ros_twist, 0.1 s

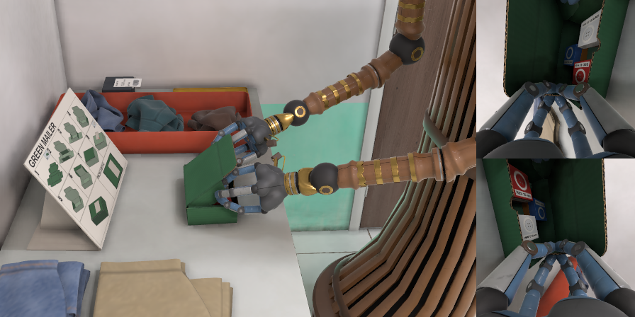R 634 -94 95, 90 29 -32, 42 -76 49, 6, tips 0 -12 179, 11 -2 179, -1 13 179, -11 4 179. L 634 98 94, 90 -30 -32, -42 -76 -49, 5, tips 0 12 179, 11 2 178, -1 -13 179, -12 -4 178. Base. Camera 760 1318 976, -11 -84 -53, -99 12 2

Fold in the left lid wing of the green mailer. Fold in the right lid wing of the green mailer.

right_twist: {linear: {x: 0.000, y: 0.000, z: 0.000}, angular: {x: 0.00, y: 0.00, z: 0.00}}
right_gripper: {position: 0.000}
right_thumb: {thumb_x: 0.000, thumb_y: 0.000, thumb_z: 0.000}
right_index: {index_x: 0.000, index_y: 0.000, index_z: 0.000}
right_middle: {middle_x: 0.000, middle_y: 0.000, middle_z: 0.000}
right_ring: {ring_x: 0.000, ring_y: 0.000, ring_z: 0.000}
left_twist: {linear: {x: 0.002, y: -0.004, z: -0.002}, angular: {x: 0.03, y: -0.02, z: 0.06}}
left_gripper: {position: 0.000}
left_thumb: {thumb_x: 0.000, thumb_y: 0.031, thumb_z: 0.010}
left_index: {index_x: 0.041, index_y: 0.000, index_z: 0.010}
left_middle: {middle_x: 0.000, middle_y: -0.041, middle_z: 0.010}
left_ring: {ring_x: -0.041, ring_y: -0.011, ring_z: 0.010}
cmd_vel: {linear: {x: 0.000, y: 0.000}, angular: {z: 0.00}}
